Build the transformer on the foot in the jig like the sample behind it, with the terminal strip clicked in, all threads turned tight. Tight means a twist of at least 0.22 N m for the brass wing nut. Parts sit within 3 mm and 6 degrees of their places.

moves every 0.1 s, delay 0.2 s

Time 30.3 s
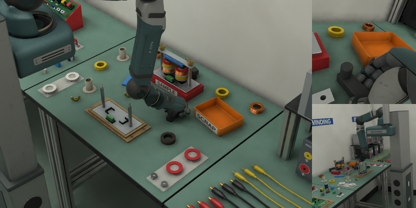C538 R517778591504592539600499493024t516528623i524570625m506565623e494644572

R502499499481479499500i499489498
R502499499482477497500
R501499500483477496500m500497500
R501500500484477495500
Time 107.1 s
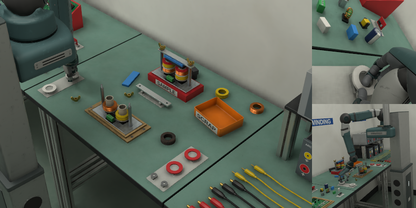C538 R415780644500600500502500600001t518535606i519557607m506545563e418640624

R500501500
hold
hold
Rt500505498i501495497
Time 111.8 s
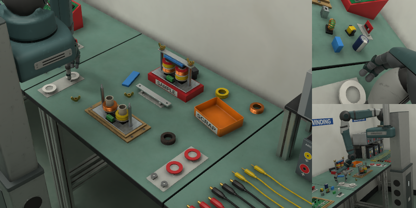C538 R414774649488599504519498598061t515509625i524585625m506585625e419634624

R501512500501503502500
R500511500
hold
hold
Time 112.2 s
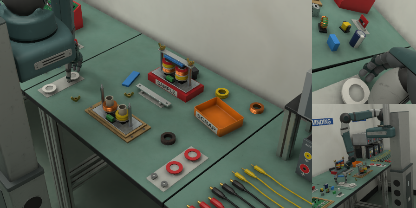C538 R414778650484599506525498597061t515509625i524585625m506585625e419639624

hold
Rt500504500i500495500m500495500
hold
Rt500504500i500495500m500495500
Rt500504500i500495500m500495500
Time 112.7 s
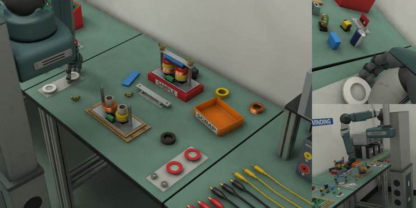C538 R414778650485599506524498597055t515511625i524582625m506582625e419639624

Rt500499500i500495500m500495500
Ri500495500m500495500
Ri500495500m500495500
Ri500495500m500495500
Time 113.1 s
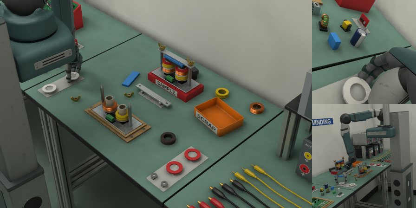C538 R414778650485599506524498597050t515511625i524577625m506576625e419639624

Rt500502500i500499500m500499500
Rt500511499i499497499m500498499
Rt501520498i499494499m500495498
Rt501524496i499491498m500491497
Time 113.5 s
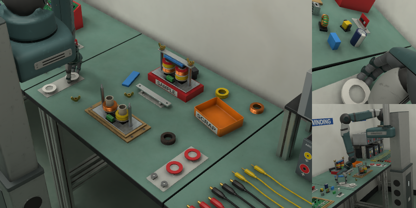C538 R414778650485599506524498597049t515511625i524574625m506574625e419639624

Rt501521497i499490498
Rt501522497i499487498m500488497
hold
Rt501522496
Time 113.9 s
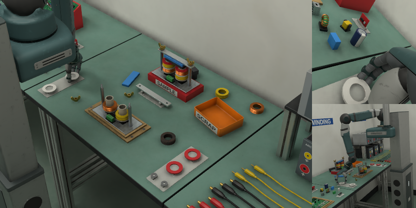C538 R414778650485599506524498597046t515513624i524575625m506574625e419639624

hold
R500493500
R500481500
R500468500
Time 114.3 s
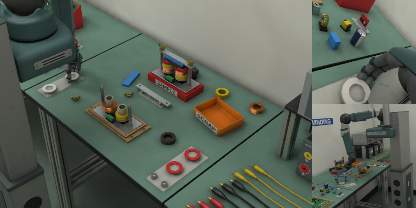C538 R414777650485599506524498597045t515513624i524574626m507573625e419638624

R500459499
R500457500
R500460500
R502468497
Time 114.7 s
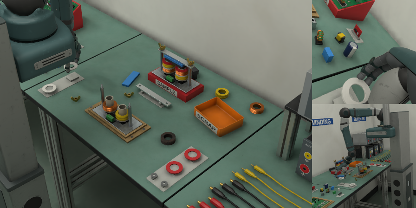C538 R415761650485599506524498597045t515513624i524574626m507573625e420622623

R505478493500501500500t503523496
R511487484500504500500
R519491472500506500500
R526494463500509500500
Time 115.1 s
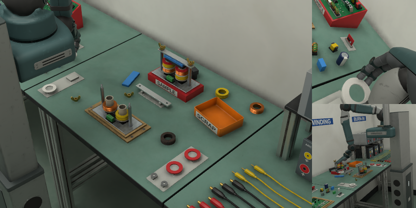C538 R417751646485599506527498596045t516513624i524574626m507573625e421612620

R530496459500510500500
R531497457500512500500
R531497456499513500500
R531497456499514500500
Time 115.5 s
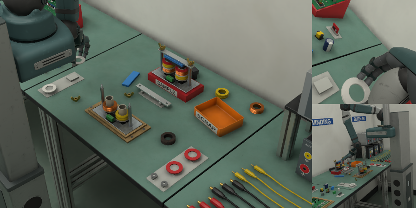C538 R429748630486599509541498591045t516513624i524574626m507573625e433612619

R532498456500515500500
R532498457500516499500
R532497457500517499500
R530497458499518500500
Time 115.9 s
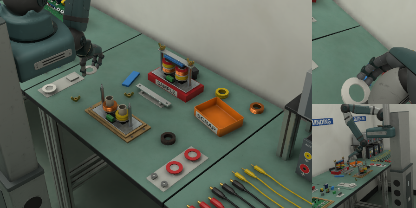C538 R443747612488599512560498580045t516513624i524574626m507573625e450616614

R529498460499518500500
R524502466500515499500
R518506474500512499500
R512511483500508500500t500523496m499490497
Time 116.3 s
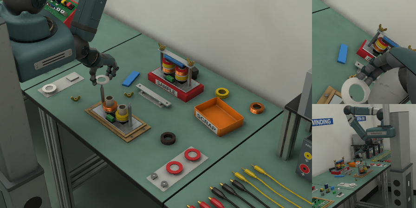C538 R454747596491599514578498563045t516513624i524574626m507573625e469621604

R506517492499504500500
R502522497
R501524499
R501518500
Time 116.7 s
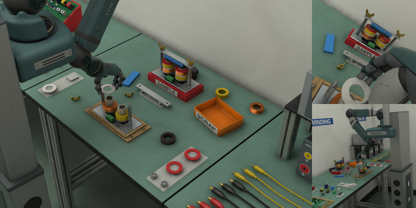C538 R458753591492599514582499557045t515513624i524574626m506573625e475629601

R500508500
hold
hold
hold
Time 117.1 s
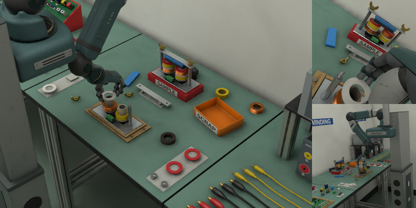C538 R458758591492599514582498557045t515513624i524574626m506573625e475634601

R501502500t502520497i498489498m500491498
R502504501500501500500t501518497i498490498m501492498
R502505501t501517498i499491498m501493498
R501506500t501516498
R500509500t501516498i499492498m500493498
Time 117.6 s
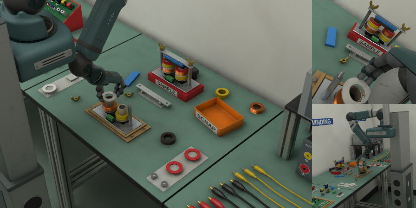C538 R458760592492599514583499556046t515513624i524574626m507573625e475635601

R500512500t501515498
R500514500m499494498
R500515500i499493499
R499510500
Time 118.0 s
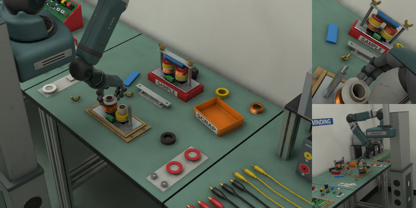C538 R458764592492599514583498556046t515512624i524574625m507573625e475640600

R500504500t501514499
hold
hold
hold
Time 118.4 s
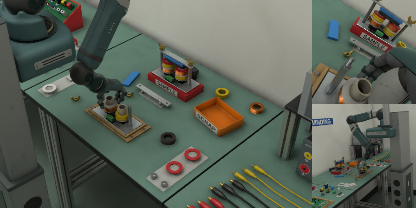C538 R458767592492599514583498556046t515512624i524574625m506573625e475643600

hold
hold
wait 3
R500500500t500511499i500494499m500496499
R500499500t500504500i500498500m500499500
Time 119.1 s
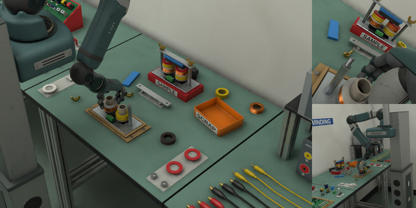C538 R458767592492599514583499556046t516512625i524574625m506573625e475643600

Rt500499500i500501500m500501500
R500498500t500497500i500503500m500503500
R500490500t500495500i500505500m500505500
R499484501t500493500i500511500m500511500
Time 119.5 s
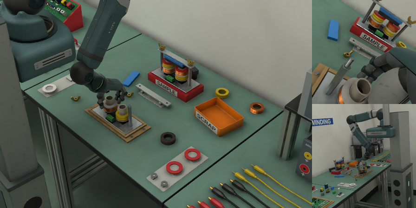C538 R458767592492599514583499556050t515510625i524576625m506575625e475642600

R494485504500497500500t500497500i500508500m500509500
R487489508500493500500t500501500
R479493513500489499500
R473497517499485499500t500503500
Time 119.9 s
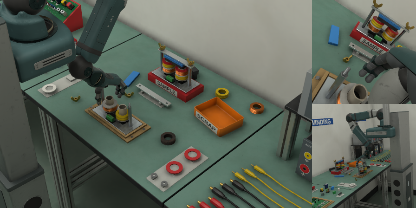C538 R456761593491599514580499560064t515506625i524585626m506585625e472637603

R470499519499482499500
R469500519499482498500
R469502519499482498500
R470502519499482498500
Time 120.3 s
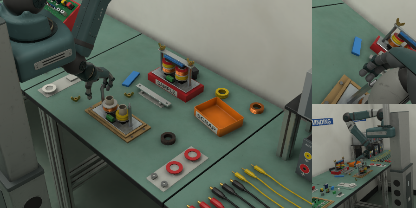C538 R444760600491599510563498578061t516509625i524585625m506585625e458636614

R470502519499482498500
R469503519499482498500
R468503519499481498500
R468503519499482497500
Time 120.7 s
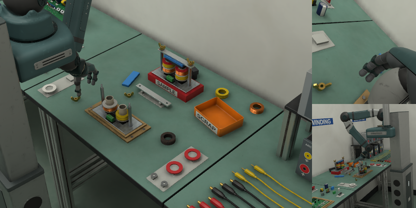C538 R431761608492600506540497592061t516509625i524585625m506585625e440634621

R467504520499482497500
R466505520499482497500
R464509521499482497500
R463513521500483498500
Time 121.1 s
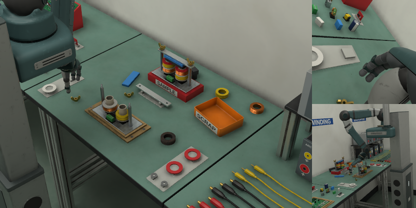C538 R417763616496600503513498599061t516509625i524585625m506585625e422632624

R463515521500484498500
R463515521500485498500
R468513518500488499500
R474511514500491499500
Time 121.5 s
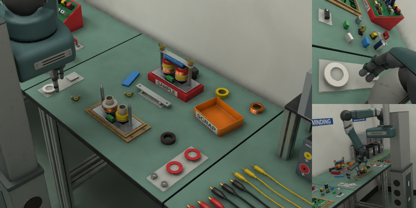C538 R402769624499600502489498599061t516509625i524585625m506585625e406633624

R485506508
hold
hold
hold
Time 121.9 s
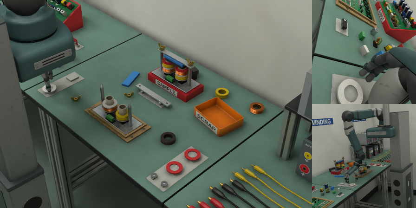C538 R395772628500600501481499598061t516509625i524585625m506585625e400635623

R499506501
R499512501
R499513501500500500500
R500512500
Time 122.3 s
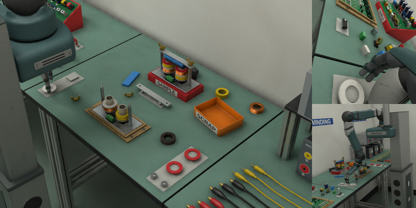C538 R395775629500600502481498598061t516509625i524585625m506585625e400637623

R500507500
hold
R500500500
hold
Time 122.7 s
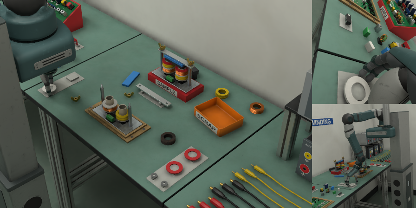C538 R394778629500600501481499598061t516509625i524585625m506585625e400640623

Rt500504500i500495500m500495500
hold
Rt500504500i500495500
Rt500504500i500495500m501495500
Rt499504500i500495500m501500500
Rt499504500i500495500
Rt500503500i500498500m500498500
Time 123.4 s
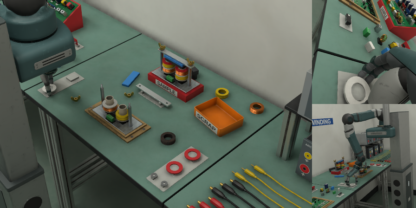C538 R394778629500600502481498598051t516513625i524579626m506581626e400640623

Rt501511498i499495499m500492498
Rt502519497i499492499m499488498
Rt502520496i499490498m499488497
Rt502520497i499486498m499488498
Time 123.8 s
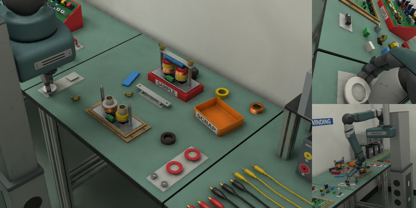C538 R394778629500600502481498598048t515516624i524578626m507580625e400640623

hold
hold
Rt502520496i498487498
hold
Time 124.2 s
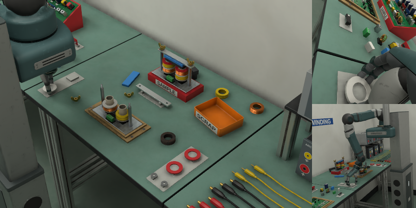C538 R394778629500600502481498598045t515517624i525577625m506578625e400640623

R500498499
R500487499
R500475499
R501467499
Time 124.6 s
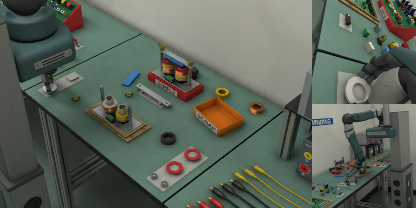C538 R394777629500600501481498598045t515517624i524576626m506578625e400638623

R503466498500501500500
R512469493500503500500
R522472486500506500500
R534476480500510500500
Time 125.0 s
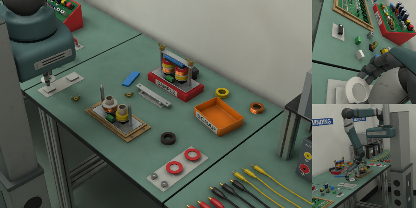C538 R397762627500600502483498598045t516516624i524576626m505577625e402625622

R543479477500514500500
R548483476500516500500
R549486476500518500500
R549488477500519500500
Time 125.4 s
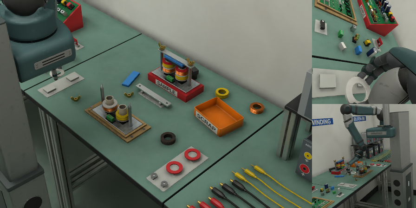C538 R411753620500600502498498600045t516516624i524576626m505577625e417619622

R549489477500519500500
R548491476500519499500
R547492476500520499500
R545494475499520500500
